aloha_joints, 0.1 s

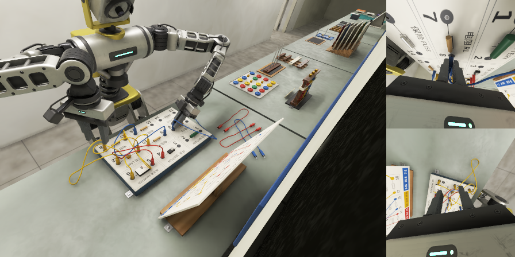R joints 116 66 -96 122 -71 100 117, 346 -259 1046, 0 -1 -100, -87 -50 0, 38. L joints 83 57 -104 124 102 -49 -49, 309 91 866, -16 -56 -82, 96 -27 0, 11. Torso joints 385. Base. Camera 779 -411 1470, -44 60 -67, 74 66 11
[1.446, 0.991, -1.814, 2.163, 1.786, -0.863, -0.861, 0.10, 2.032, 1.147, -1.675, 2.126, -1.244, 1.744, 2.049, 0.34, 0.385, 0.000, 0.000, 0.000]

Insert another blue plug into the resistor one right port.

[1.430, 0.983, -1.823, 2.151, 1.766, -0.852, -0.863, 0.00, 2.032, 1.145, -1.675, 2.122, -1.244, 1.744, 2.048, 0.34, 0.385, 0.000, 0.000, 0.000]
